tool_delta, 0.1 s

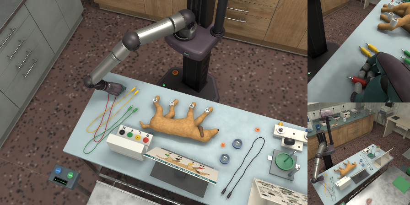R -328 1552 945, 12 91 39, 96 0 -29, 1, tips 18 34 105, 19 56 106, 6 43 68, -10 40 61, -21 40 55. Camera 1547, -6 88 47, 100 7 0

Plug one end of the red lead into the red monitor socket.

R502500495500500500499t500507497i502491497m500500497r500501497l500501498
